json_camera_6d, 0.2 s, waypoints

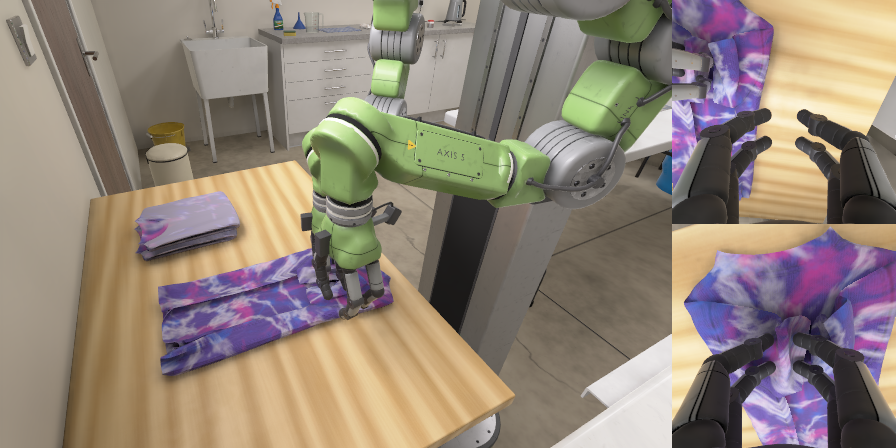R -14 89 751, -1 83 56, 25 55 -80, 20, tips 18 -18 146, 18 18 146, -18 18 146, -18 -18 146. L 15 112 564, -1 83 56, 55 48 -69, 28, tips 18 22 146, 18 -22 146, -18 -22 147, -18 22 147. Base. Camera 518, 1 -82 -57
{"right": {"position": [-0.014, 0.089, 0.751], "rotation": [0.967, -0.134, 0.217, 0.255, 0.547, -0.797], "gripper": 0.020, "thumb": [0.018, -0.018, 0.146], "index": [0.018, 0.018, 0.146], "middle": [-0.018, 0.018, 0.146], "ring": [-0.018, -0.018, 0.146]}, "left": {"position": [0.015, 0.112, 0.564], "rotation": [0.836, -0.301, 0.459, 0.549, 0.476, -0.687], "gripper": 0.028, "thumb": [0.018, 0.022, 0.146], "index": [0.018, -0.022, 0.146], "middle": [-0.018, -0.022, 0.147], "ring": [-0.018, 0.022, 0.147]}, "base": [0.000, 0.000, 0.000]}

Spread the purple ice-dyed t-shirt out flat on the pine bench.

{"right": {"position": [-0.014, 0.087, 0.753], "rotation": [0.967, -0.135, 0.217, 0.255, 0.547, -0.797], "gripper": 0.000, "thumb": [0.018, 0.004, 0.136], "index": [0.018, -0.013, 0.130], "middle": [-0.018, -0.013, 0.130], "ring": [-0.018, 0.012, 0.130]}, "left": {"position": [0.015, 0.111, 0.564], "rotation": [0.836, -0.301, 0.459, 0.549, 0.476, -0.687], "gripper": 0.028, "thumb": [0.018, 0.022, 0.146], "index": [0.018, -0.022, 0.147], "middle": [-0.018, -0.023, 0.146], "ring": [-0.018, 0.022, 0.147]}, "base": [0.000, 0.000, 0.000]}
